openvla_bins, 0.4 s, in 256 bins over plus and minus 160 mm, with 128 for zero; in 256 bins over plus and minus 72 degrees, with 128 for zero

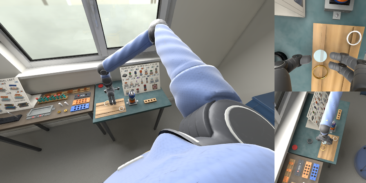R -240 88 913, 1 70 71, 25 69 -68, 49, tips 0 -36 159, 15 35 160, -15 35 160. Head -35 46. Camera 757, 0 -69 -72

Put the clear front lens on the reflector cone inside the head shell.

128 138 139 128 128 128 82 128 128 128 128 128 128 128 128 128 128 128
